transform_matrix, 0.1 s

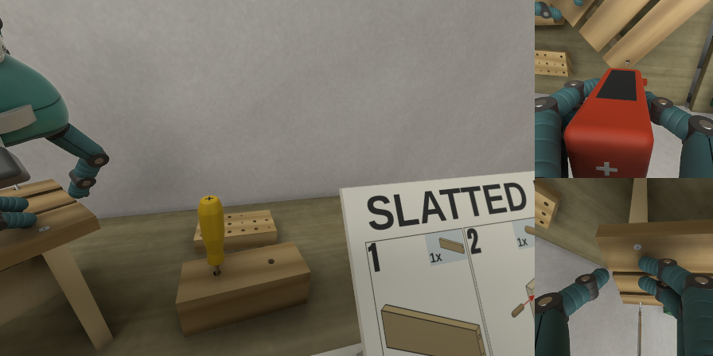R 384 239 973, 40 34 -85, -78 62 -12, 30, tips 0 -24 145, 12 23 146, -12 23 147. L 461 382 1118, 1 -7 -100, -20 98 -7, 34, tips 0 23 142, 12 -29 147, -12 -28 147. Base. Head 0 22. Camera 200 0 1070, 93 0 -37, 0 -100 0
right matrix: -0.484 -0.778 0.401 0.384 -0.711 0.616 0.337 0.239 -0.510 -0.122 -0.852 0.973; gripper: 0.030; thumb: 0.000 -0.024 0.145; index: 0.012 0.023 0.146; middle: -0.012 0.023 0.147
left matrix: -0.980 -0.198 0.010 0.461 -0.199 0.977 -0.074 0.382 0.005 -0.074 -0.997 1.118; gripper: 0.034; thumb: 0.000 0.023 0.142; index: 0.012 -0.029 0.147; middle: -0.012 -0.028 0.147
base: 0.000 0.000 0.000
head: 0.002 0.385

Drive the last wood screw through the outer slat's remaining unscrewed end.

right matrix: -0.481 -0.779 0.402 0.384 -0.718 0.613 0.329 0.238 -0.503 -0.131 -0.854 0.967; gripper: 0.034; thumb: 0.000 -0.025 0.145; index: 0.012 0.032 0.149
left matrix: -0.981 -0.195 0.004 0.461 -0.195 0.978 -0.075 0.382 0.011 -0.074 -0.997 1.108; gripper: 0.020; thumb: 0.000 -0.019 0.117; index: 0.012 0.012 0.128; middle: -0.012 0.012 0.129
